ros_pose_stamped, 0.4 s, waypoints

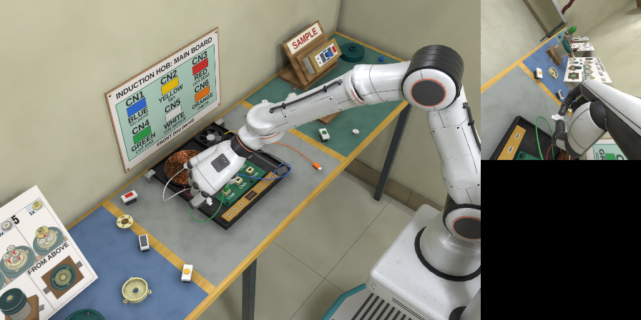R 640 288 103, 37 2 -93, 11 99 7, 1, tips 25 51 154, 28 82 157, 9 64 89, -14 61 80, -31 59 73. Base. Camera 10 858 1153, 45 -52 -73, -75 -66 0
pose: {position: {x: 0.6402, y: 0.2883, z: 0.1034}, orientation: {x: 0.062, y: 0.980, z: 0.024, w: 0.187}}
gripper: {position: 0.0009}
thumb: {thumb_x: 0.0249, thumb_y: 0.0505, thumb_z: 0.1539}
index: {index_x: 0.0277, index_y: 0.0817, index_z: 0.1566}
middle: {middle_x: 0.0090, middle_y: 0.0638, middle_z: 0.0893}
ring: {ring_x: -0.0143, ring_y: 0.0610, ring_z: 0.0796}
little: {little_x: -0.0312, little_y: 0.0592, little_z: 0.0725}
base: {forward: 0.0000, left: 0.0000, turn_left: 0.000}

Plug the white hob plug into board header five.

pose: {position: {x: 0.6439, y: 0.2401, z: 0.1065}, orientation: {x: 0.048, y: 0.950, z: 0.025, w: 0.308}}
gripper: {position: 0.0000}
thumb: {thumb_x: 0.0263, thumb_y: 0.0653, thumb_z: 0.1469}
index: {index_x: 0.0290, index_y: 0.0662, index_z: 0.1476}
middle: {middle_x: 0.0090, middle_y: 0.0632, middle_z: 0.0896}
ring: {ring_x: -0.0148, ring_y: 0.0609, ring_z: 0.0798}
little: {little_x: -0.0306, little_y: 0.0591, little_z: 0.0726}
base: {forward: 0.0000, left: 0.0001, turn_left: 0.000}
